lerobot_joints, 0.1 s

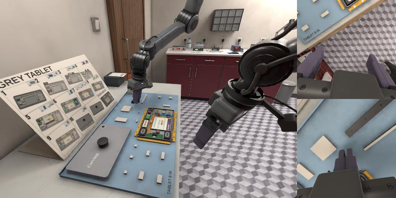R joints 10 20 -49 78 -27 -63 114, 371 -124 48, 15 -5 -99, -63 -77 -6, 5. L joints -57 20 -3 122 -24 -46 -12, 110 213 138, 18 -22 -96, -77 -64 0, 94. Torso joints 727. Base. Camera 254 511 395, 7 -88 -47, -100 -8 -1
{"right_j1.pos": 9.6, "right_j2.pos": 20.1, "right_j3.pos": -48.9, "right_j4.pos": 78.1, "right_j5.pos": -27.5, "right_j6.pos": -62.8, "right_j7.pos": 114.2, "right_grip.pos": 5, "left_j1.pos": -57.2, "left_j2.pos": 19.5, "left_j3.pos": -3.1, "left_j4.pos": 121.9, "left_j5.pos": -23.7, "left_j6.pos": -46.2, "left_j7.pos": -11.6, "left_grip.pos": 99, "t1.pos": 726.8, "forward.pos": 0.0, "left.pos": 0.0, "turn_left.pos": 0.0}

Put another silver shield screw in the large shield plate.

{"right_j1.pos": 12.9, "right_j2.pos": 25.4, "right_j3.pos": -70.4, "right_j4.pos": 83.4, "right_j5.pos": -1.1, "right_j6.pos": -60.5, "right_j7.pos": 97.4, "right_grip.pos": 7, "left_j1.pos": -57.2, "left_j2.pos": 19.6, "left_j3.pos": -3.0, "left_j4.pos": 122.0, "left_j5.pos": -23.8, "left_j6.pos": -46.3, "left_j7.pos": -11.5, "left_grip.pos": 99, "t1.pos": 726.2, "forward.pos": 0.1, "left.pos": 0.0, "turn_left.pos": 0.0}
